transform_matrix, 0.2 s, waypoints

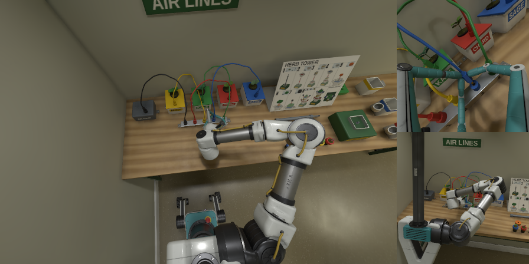R 721 -152 66, 87 -25 -43, -49 -31 -81, 9, tips 0 -9 165, 13 10 168, -8 0 164. Base. Camera 310 -12 852, 35 -4 -93, -12 -99 0
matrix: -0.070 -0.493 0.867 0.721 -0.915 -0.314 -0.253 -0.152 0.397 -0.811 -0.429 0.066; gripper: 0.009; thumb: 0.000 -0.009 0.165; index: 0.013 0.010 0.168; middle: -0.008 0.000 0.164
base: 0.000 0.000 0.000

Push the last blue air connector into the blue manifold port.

matrix: -0.070 -0.493 0.867 0.720 -0.915 -0.314 -0.253 -0.152 0.397 -0.811 -0.429 0.060; gripper: 0.000; thumb: 0.000 -0.004 0.162; index: 0.000 0.000 0.161; middle: 0.001 0.000 0.160
